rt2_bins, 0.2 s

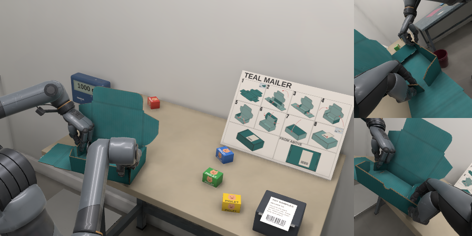R 534 -146 51, 8 22 -97, 95 28 14, 0, tips 16 36 120, 24 50 117, 6 45 69, -13 41 63. L 582 73 38, -4 -6 -100, -17 98 -5, 0, tips 11 -39 122, 24 -48 124, 6 -45 63, -14 -43 56. Base. Camera -275 -765 801, 78 41 -48, 49 -87 5

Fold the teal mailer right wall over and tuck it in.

0 128 128 129 128 128 128 255 128 127 130 128 129 130 128 128 127 128 128 127 128 128 128 128 128 128 255 128 128 128 128 128 128 128 128 128 128 128 128 128 128 128
